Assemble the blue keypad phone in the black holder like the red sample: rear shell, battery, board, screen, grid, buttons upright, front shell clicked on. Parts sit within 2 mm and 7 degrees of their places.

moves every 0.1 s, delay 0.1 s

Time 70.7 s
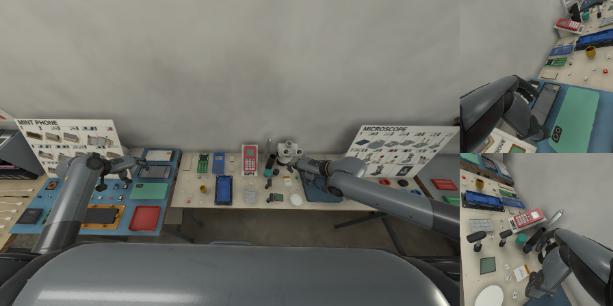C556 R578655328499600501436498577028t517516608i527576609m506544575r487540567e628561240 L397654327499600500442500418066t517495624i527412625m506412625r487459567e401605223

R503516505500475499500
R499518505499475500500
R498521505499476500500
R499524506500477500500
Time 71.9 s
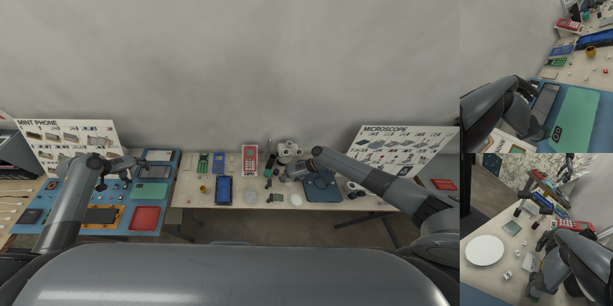C556 R578683334500600499400500509028t517516608i527576609m506544575r487540567e614583265 L397655327500600500442500418066t517495624i527412625m506412625r487459567e402605223

R499499501
R496499503501499500500
R495499503
R496499501
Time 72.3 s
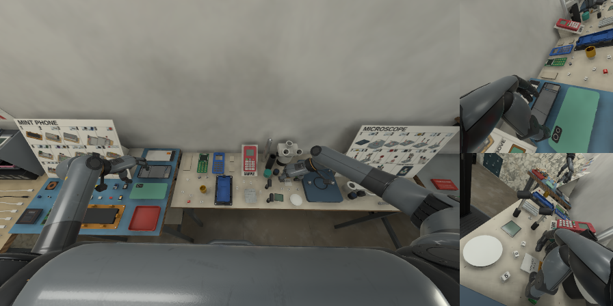C556 R578682334500600500400500508028t517516608i527576609m506544575r487540567e614583266 L397655327500600500442500418066t517495624i527412625m506412625r487459567e401605223

hold
hold
hold
R501501500
R501503500500499499500
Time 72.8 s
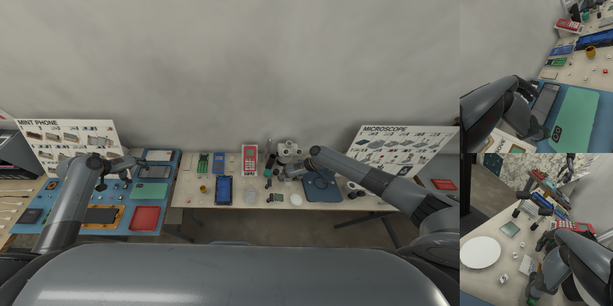C556 R577682335500600500400500508028t517516608i527576609m506544575r487540567e614583266 L397654327500600500442500418066t517495624i527412625m506412625r487459567e401605223

R500505500
R500506500499499500500
R500506500
R500505500
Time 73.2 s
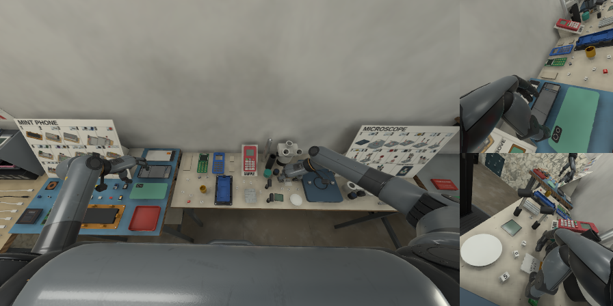C556 R577684335500600500400500506028t517516608i527576609m506544575r487540567e613584267 L397654327500600500442500418066t517495624i527412625m506412625r487459567e402605223

R500506500
R500506500
R500505500
R500505500
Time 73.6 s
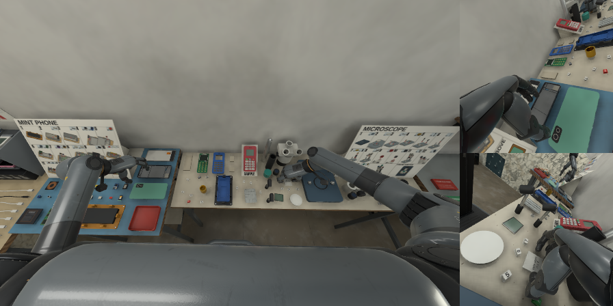C556 R577687335500600499400500506028t517516608i527576609m506544575r487540567e611586267 L397654327500600500442500418066t517495624i527412625m506412625r487459567e401605223

R500506500
R500500500
hold
hold
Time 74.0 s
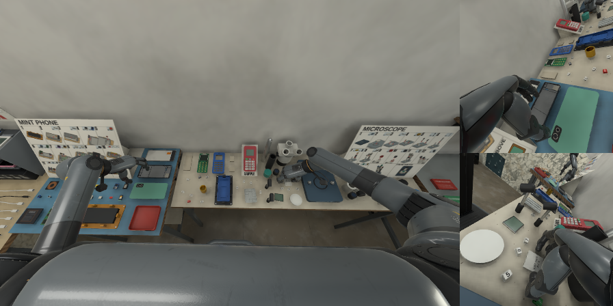C556 R577687335501600499400501506027t517516608i527576609m506544575r487540567e611587268 L398655327500600500442500418066t517495624i527412625m506412625r487459567e402605224

hold
hold
hold
R500499500
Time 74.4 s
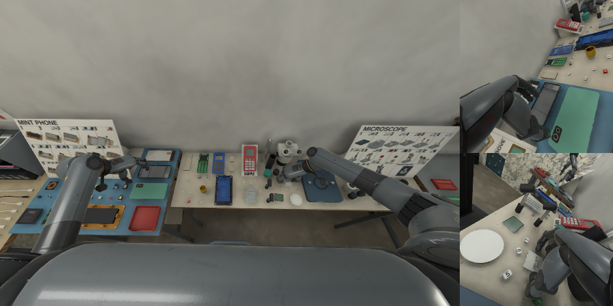C556 R577687335500600499400501506027t517516608i527576609m506544575r487540567e611586268 L397654327500600500442500418066t517495624i527412625m506412625r487459567e402605224

R500498500
hold
hold
hold
Rt500506500i499494500
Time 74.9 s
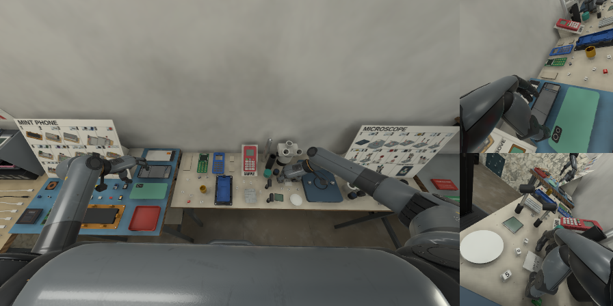C556 R577687335500600499400501506028t517516608i527576609m506544575r487540567e611586267 L397654327500600500442500418066t517495624i527412625m506412625r487459567e401605223

Rt500512500i499489500
Rt500512500i499488500
Ri499495500
Rt501498498i500498498
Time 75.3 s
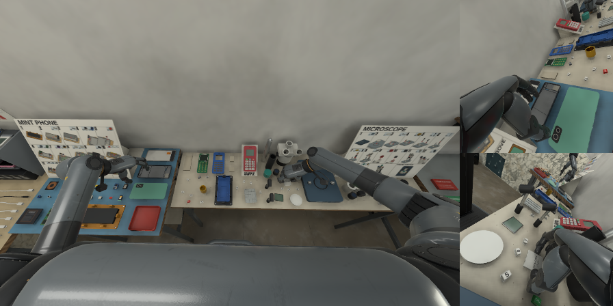C556 R577687335500600499400500506018t516522609i526570610m506544575r487540567e611586267 L397654327500600500442500418066t517495624i527412625m506412625r487459567e402605223

Rt502500498i500496497m500500497r500500497
hold
Rt501504499i500495499m500500497r500500497
Rm500500497r500500497
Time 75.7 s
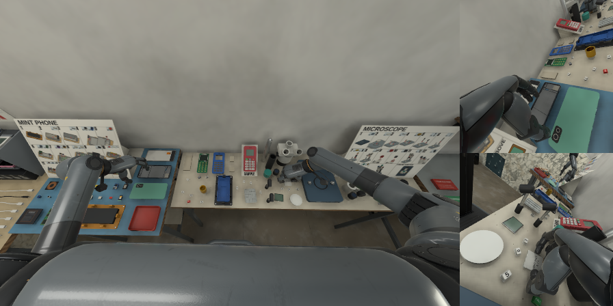C556 R577687335500600499400501506019t517521608i526569609m506544572r487540564e611586267 L397655327500600500442500418066t517495624i527412625m506412625r487459567e401605223

R500500499m500500497r500500497
Rm500500497r500500497
R500496500t501504498m500500497r500500497
R500487500
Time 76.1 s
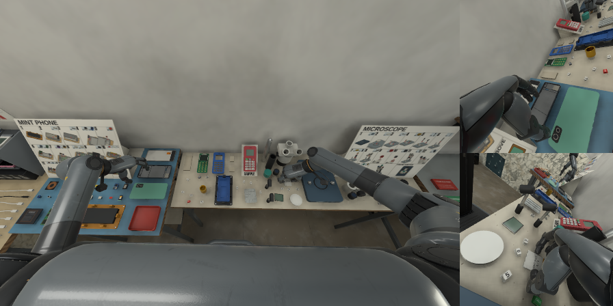C556 R577687335500600499400500506019t517521608i526569609m506544569r487540561e611586267 L397655327500600500442500418066t517495624i527412625m506412625r487459567e402605223

R498476500m500500497r500501497
R493466498
R485461496i499494497m500500497
R476461495500501500500m500501498r500501499
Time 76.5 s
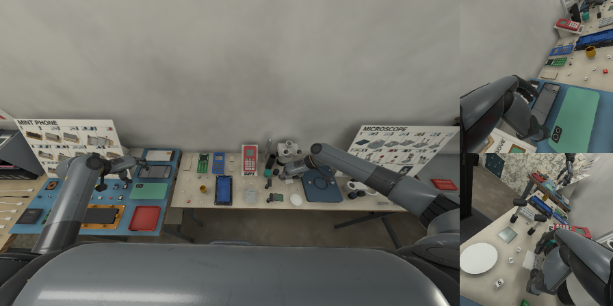C556 R575675334501600500400501506019t517522608i526569610m506544566r487541558e616580265 L397654327500600500442500418066t517495624i527412625m506412625r487459567e401605223

R467465494e510480497
R459471492500501501500e506485501
R454479490
R453485489500501500500
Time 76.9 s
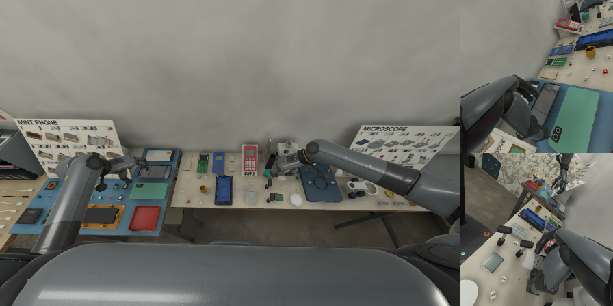C556 R559660331501600500400501508019t517522608i526569610m506545564r487542557e620572263 L397654327500600500442500418066t517495624i527412625m506412625r487459567e401605223

R451490489500502500500
R450494489
R449497489500501501500
R449499490
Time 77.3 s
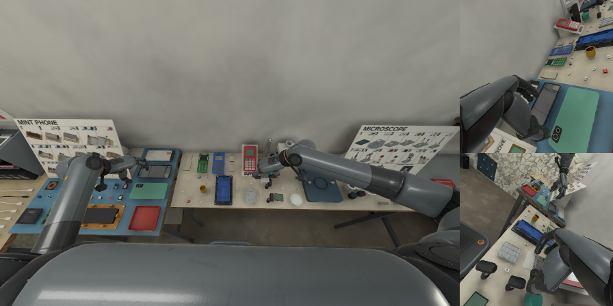C556 R540657327501600500400501510019t517522608i526569610m506545564r487542557e618575266 L397654327500600500442500418066t517495624i527412625m506412625r487459567e401605223

R450500489500501500500
R450501489500502500500
R450503489
R451508489
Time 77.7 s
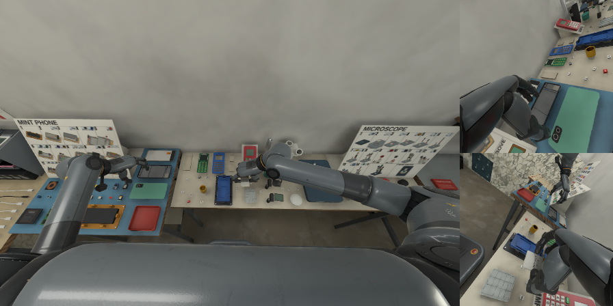C556 R515657322501600499401501512019t517522608i526569610m506545564r487542557e610585271 L397654327499600500442500418066t517495624i527412625m506412625r487459567e401605223

R455516490501501500500
R460525492501502500500
R468531493
R481534495
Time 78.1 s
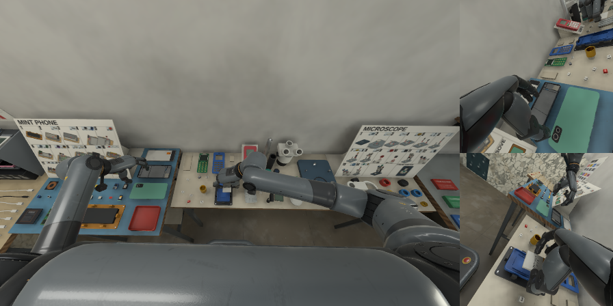C556 R496666318501600500401501514019t517522608i526569610m506545564r487542557e597597274 L397654327500600500442500418066t517495624i527412625m506412625r487459567e402605223

R492529497
R498520499
R500512500
hold
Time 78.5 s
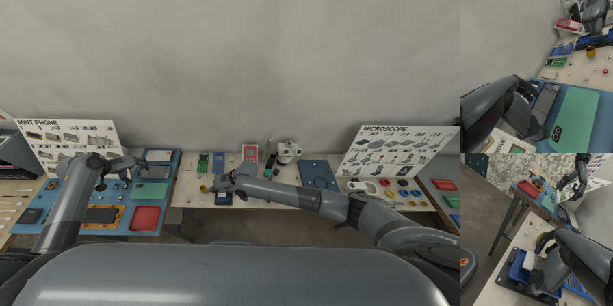C556 R492677317501600500401501514019t517522608i526569610m506545564r487542557e590603273 L397654327500600500442500418066t517495624i527412625m506412625r487459567e401605223

hold
hold
R502500501498501501500
R504501502495501502500
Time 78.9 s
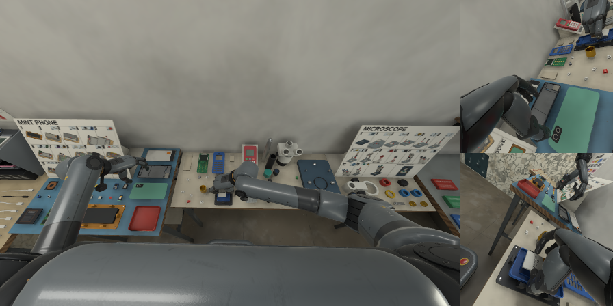C556 R492677317501600500401501514019t517522608i526569610m506545564r487542557e589603273 L397654327500600500442500418066t517495624i527412625m506412625r487459567e402605223

R504502503494501503500
R503504503496501502500
R502505502
R500505500t500503499m500500499r500501499
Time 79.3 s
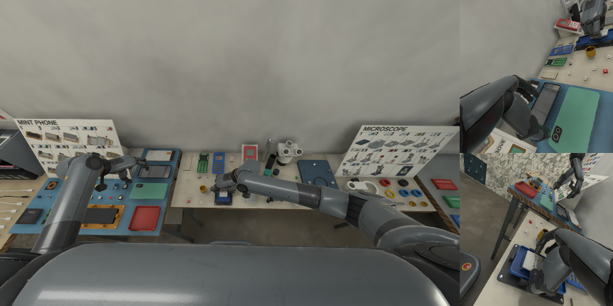C556 R494679318497600493401499516019t517522608i526569610m506545564r487542557e590602275 L397654327500600500442500418066t517495624i527412625m506412625r487459567e401605223

R500506499
R500506499
R500505500
R500500500
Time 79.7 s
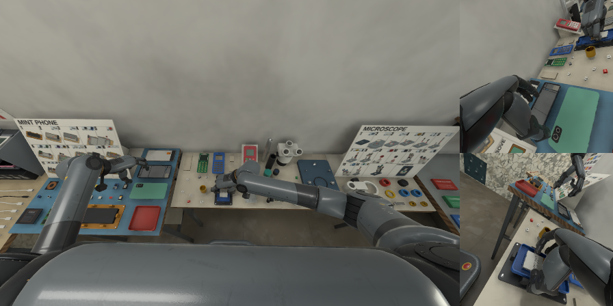C556 R494681318497600493401499516019t517522608i526569609m506545563r486543556e589602275 L397654327500600500442500418066t517495624i527412625m506412625r487459567e401605223

hold
hold
hold
hold
hold
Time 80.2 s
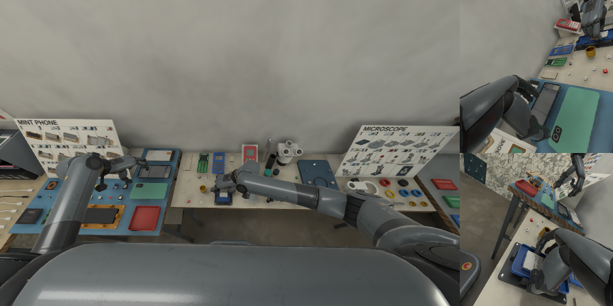C556 R494681318498600493401499516019t517522608i526569609m506545563r486543556e589602275 L397654327500600500442500418066t517495624i527412625m506412625r487459567e401605223

hold
R500500501
R500500502
R499500501
R498501499
R499501498
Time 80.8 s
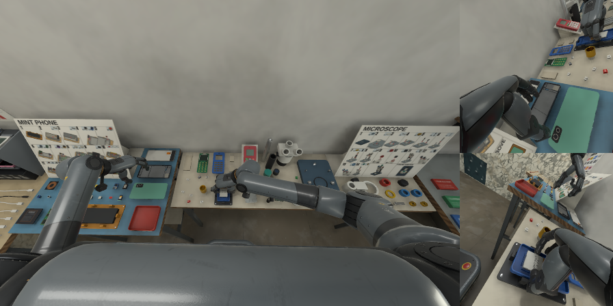C556 R494681319498600493401499516019t517522608i526569609m506545563r486543556e589602275 L397654327500600500442500418066t517495624i527412625m506412625r487459567e401605223

R500501497
R502501497
hold
R502501500
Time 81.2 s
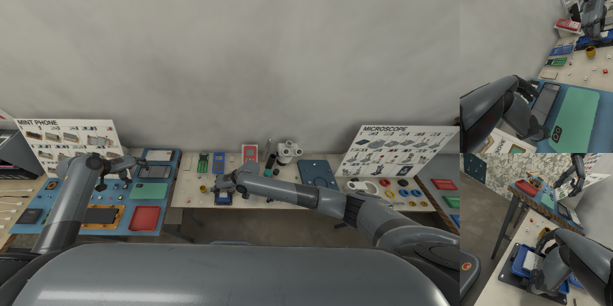C556 R493681318498600493401499516019t516522608i526569609m506545563r486543556e589602274 L397654327500600500442500418066t517495624i527412625m506412625r487459567e401605223

R502501501
R501500502
R500501502
hold
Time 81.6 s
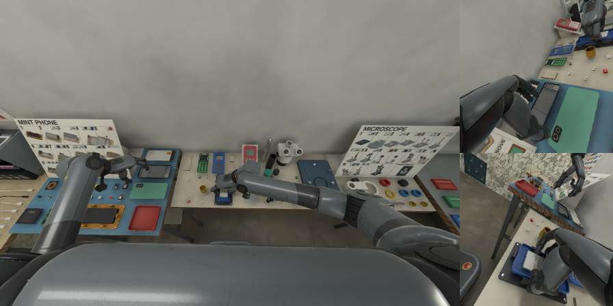C556 R494681318498600493401499516019t517522608i526569609m506545563r486543556e589602275 L397654327500600500442500418066t517495624i527412625m506412625r487459567e402605224

R500500499
hold
hold
hold
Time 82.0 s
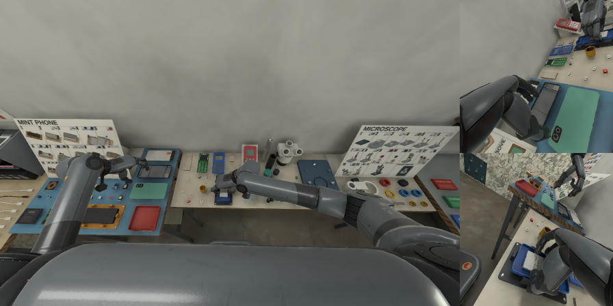C556 R494681318498600493401499516019t516522608i526569609m506545563r486543556e589602275 L397654327500600500442500418066t517495624i527412625m506412625r487459567e401605223

Rt501501500i500497499
Rt500499500i500501500
hold
Rt500498500i500502500
Rt500497500i500503500
Rt500495500i500504500
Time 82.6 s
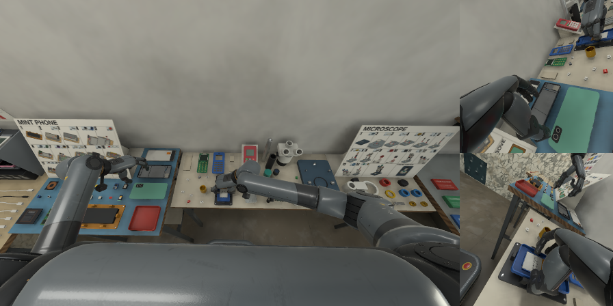C556 R494681318498600493401499516020t516521608i526570609m506545563r486543556e589602275 L397654327500600500442500418066t517495624i527412625m506412625r487459567e402605223

hold
Rt500496501
R500501500t500497501
hold
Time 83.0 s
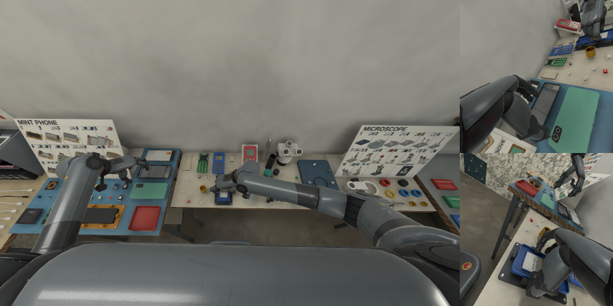C556 R494681318498600493401499516026t516517608i526574609m506545563r486543556e589602275 L397654327500600500442500418066t517495624i527412625m506412625r487459567e402605223

hold
R500498500
R500495500
R500492500t500501500m500500502r500499502
R501490500t501503500m500500506r500499505
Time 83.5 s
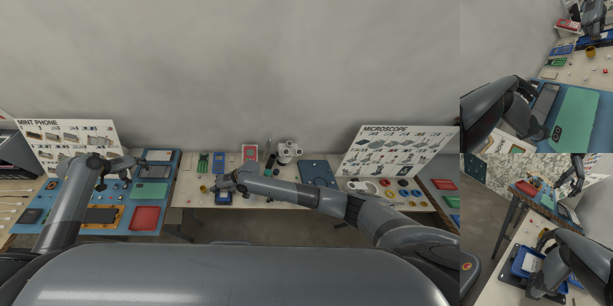C556 R494680318498600493401499516028t516515608i526574609m506545563r486543556e589602275 L397654327500600500442500418066t517495624i527412625m506412625r487459567e401605223

R501493500m500499509r500499505
Rr500499505
Rt500501499m500500505r500499505
Rm500500503r500499505
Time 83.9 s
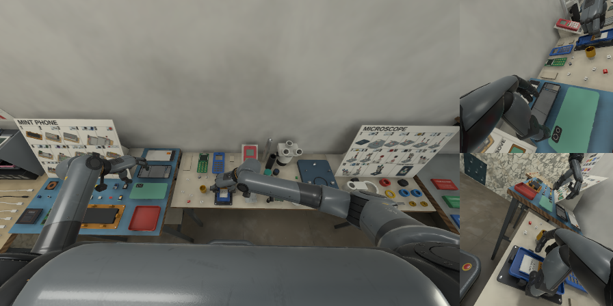C556 R494677318498600493401499516025t517518608i526574609m506544571r487542561e590601275 L397654327500600500442500418066t517495624i527412625m506412625r487459567e401605223

Rr500499504
Rm500500502 Lt500502500i500497500m500505499
Lt500507500i501491500m500521491
Lt500513500i501486500m500536473
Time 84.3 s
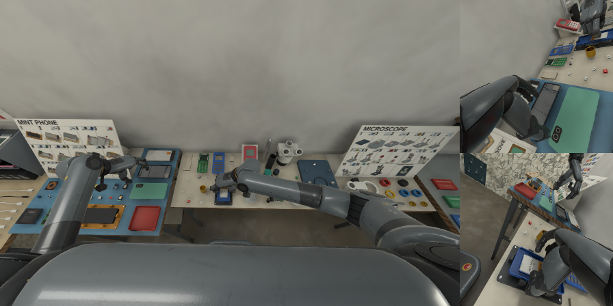C556 R494677318498600493401499516024t517519607i526574609m506544574r487540566e590601275 L397654327500600500442500418066t517495624i527412625m506413624r487459567e401605223

Lt500516499i501486499m500537460
Lm500523461
Li500496499
hold
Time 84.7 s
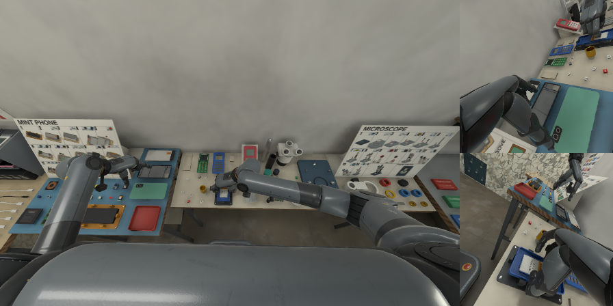C556 R494677318497600493401499516024t517519607i526574609m506544575r487540567e590601275 L397654327500600500442500418069t517511623i529396624m506454586r487459567e401605223

Lm500500496
R500498500 L501500501t500498501i500503501
R502491500500501500500 L507501504500499500500t500493502i499508501m500500499
R507484501500502500500 L516502508500498500500t500489502i499512501
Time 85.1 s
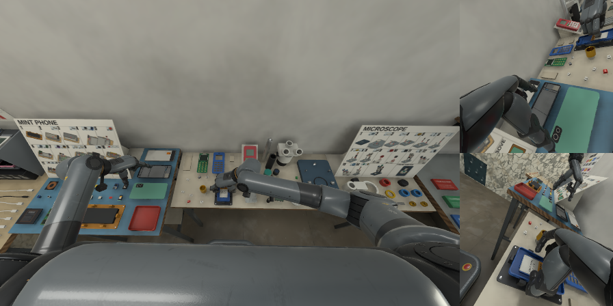C556 R494677318497600493401499516024t517519607i526574609m506544575r487540567e590601275 L398654327500600500442500418070t517512622i529396624m506456575r487459567e401605224

R520480501500505500500 L526504512500496500500t500487501i499510500
R535481502500509500500 L533505516500495500500i499506498
R546484503501512500500 L539506520500494500500i500506493
R551487503501513500500 L543507522500493500500t500497496i500510487
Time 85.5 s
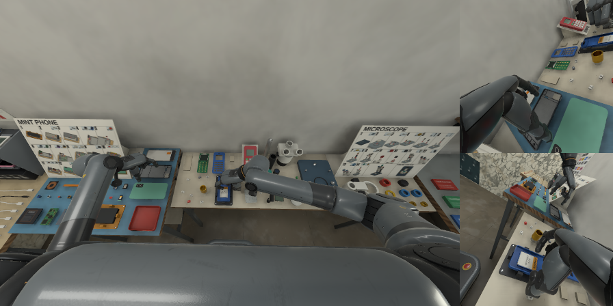C556 R500670318497600493402499521024t517519607i526574609m506544575r487540567e599597271 L406656331500600500446500416051t517500625i528409626m506456575r487459567e405608226

R553489503501514499500 L543507523500493500500t500493490i499511485
R553490503501514499500 L543508522500494500500t500489484i500503493e526515518
R553491503500514499500 L543509522501494500500t500491489i500499500
R553491504500514499500 L543510522501494500500t500494501i500506498m500500499r500500499
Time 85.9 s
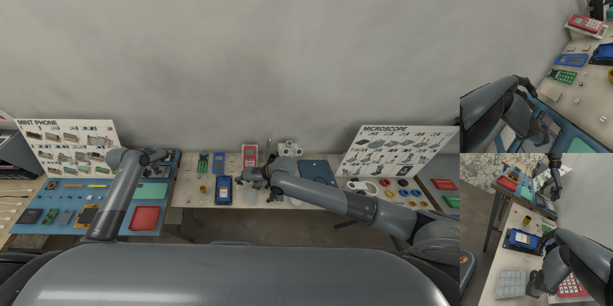C556 R525663320497600497410498543024t517519607i526574609m506544575r487540567e614589258 L426660342500600499455499411035t517490616i527421611m506456575r487459567e414614234

R554491504501514499500 L542513522500494500500t500502501i500502497m500501500r500501500
R554491503501514499500 L541515521500493500500t500498499i500503500m500500499
R553491503500514498500 L540519520501494500500t501488493i500508498m500500498r500500498
R553491504500514498500 L537523519501495500500t500499496i500499499m500500501r500499500e517502518
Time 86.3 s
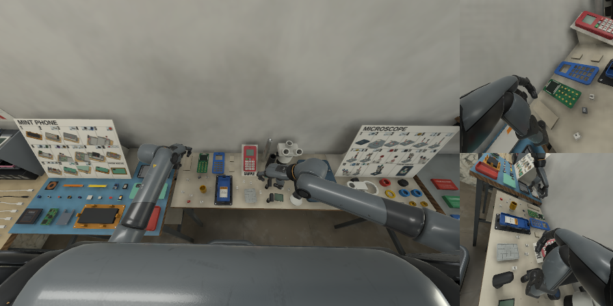C556 R546659321497600498419499559024t517519607i526574609m506544575r487540567e623576247 L443664351500600499463499407029t517486614i527424610m506456575r487460566e426619243

R553491504501514499500 L528526515500496500500t500502497m500500501e510500515
R552491503501514499500 L517526509500497500500r500500501e505500511
R545492502500512499500 L508522504e498499506
R537494502500510499500 L502515501e494498503
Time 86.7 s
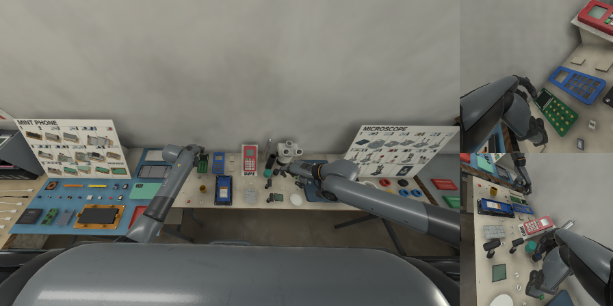C556 R572655323498600500436499577024t517519607i526574609m506544575r487540567e628561239 L458676358500600499470499405028t517484608i527423609m506456575r487459566e432619250

R526496502500507499500 L500507500t500501500e496499500
R516497501500504499500
R508498501500502499500
hold
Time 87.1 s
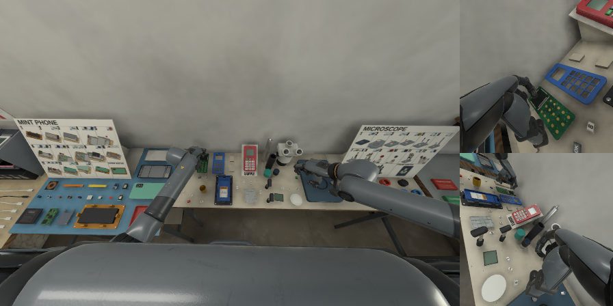C556 R584652324499600500445499583024t517519607i526574609m506544575r487540567e629554237 L458680359500600500470500404029t517485608i527422609m506456575r487460566e431619251

hold
L499500500
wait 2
L500501500
L501503501
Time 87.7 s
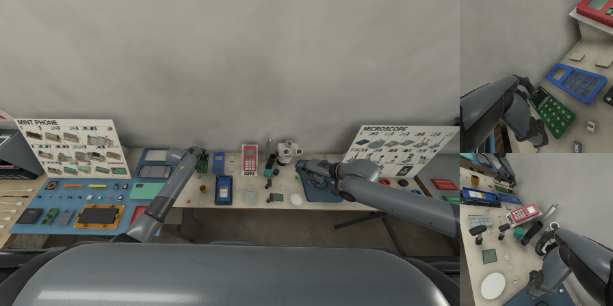C556 R585652324500600500445500584024t517519607i526574609m506544575r487540567e629554237 L458680359500600500470500404030t517485608i527422609m506456575r487460566e431619251

L502504502501500500500
L501505502
L500505501
L500506500
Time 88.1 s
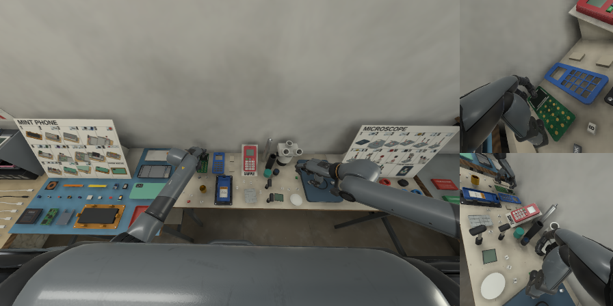C556 R585652324500600500445500584024t517519607i526574609m506544575r487540567e629554237 L459681359500600500470500404030t517485608i527422609m506456575r487460566e431619251

L500506499
L500505500
L500505500
L501506500
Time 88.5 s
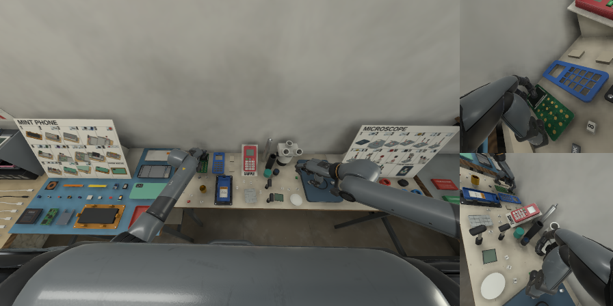C556 R585652324500600500445500584024t517519607i526574609m506544575r487540567e629554237 L458684359500600501470500404030t517485608i527422609m506456575r487460566e432619252

L501506500
L500505500
L500505500
L500500500
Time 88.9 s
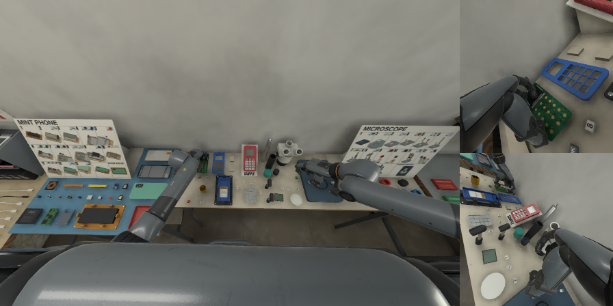C556 R585652324500600500445500584024t517519607i526574609m506544575r487540567e629554237 L459686359500600501470500404030t517485608i527422609m506456575r487460566e432619252

hold
hold
hold
hold
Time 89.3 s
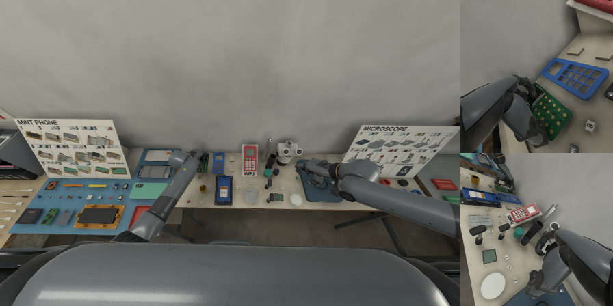C556 R585652324500600500445500584024t517519607i526574609m506544575r487540567e629554237 L459686360500600500470500404030t517485608i527422609m506456575r487460566e432619252

hold
hold
hold
hold
L500500495
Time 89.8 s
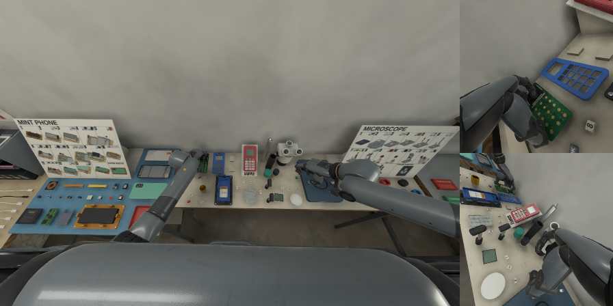C556 R585652324500600500445500584024t517519607i526574609m506544575r487540567e629554237 L459686359500600500470500404030t517485608i527422609m506456575r487460566e432619252

L499500491
L499500488
L500500487
L500500487
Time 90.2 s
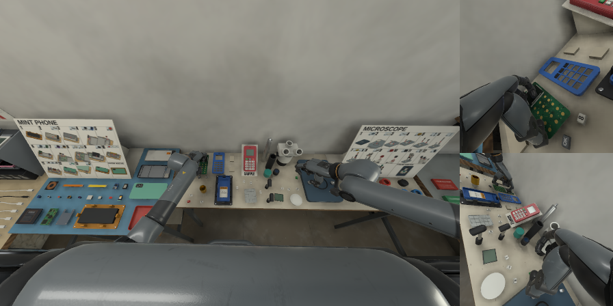C556 R585652324500600500445500584024t517519607i526574609m506544575r487540567e629554237 L459686355500600501470500404030t517485608i527422609m506456575r487460566e432619249

L499500489
L499500491
L500500495
L500500497
